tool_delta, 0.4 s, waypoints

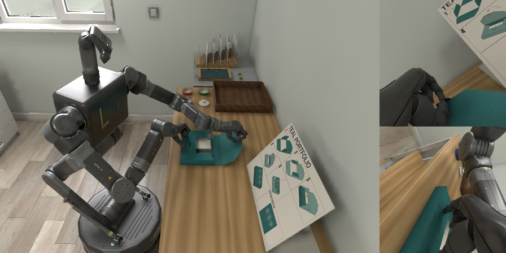R -9 859 1001, 59 81 -2, 4 0 100, 63, tips 17 -9 122, 15 94 126, 6 44 75, -10 40 66, -21 39 60. L 271 840 994, 58 81 -1, -81 58 1, 0, tips 18 -38 105, 19 -50 107, 6 -45 63, -10 -43 56, -22 -42 51. Base. Camera 907, 1 61 80, 100 -1 0

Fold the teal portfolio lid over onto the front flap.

R502500502500500500499t501501500i502498500m500500499r500500500l501500500 L500502464520501500500t501494497i502509494m500500500r500500500l500500500 B500500500
